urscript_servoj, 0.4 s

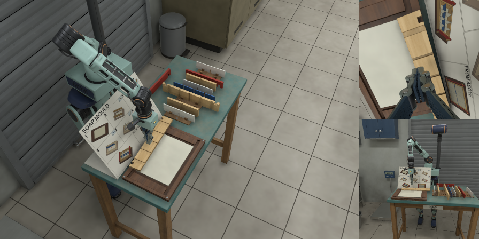R joints 60 42 55 115 -46 47 -77, 455 -123 107, 2 2 -100, -99 -14 -2, 0. Torso joints 389. Base. Camera 1171 -824 1395, -40 52 -76, 80 60 -1
servoj([1.0543, 0.7300, 0.9648, 2.0034, -0.8041, 0.8282, -1.3426])
rq_move(255)
set_torso([0.389])
set_base([0.000, 0.000, 0.0000])

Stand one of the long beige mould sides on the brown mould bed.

servoj([1.0470, 0.7089, 0.9766, 2.0283, -0.7904, 0.8207, -1.3217])
rq_move(181)
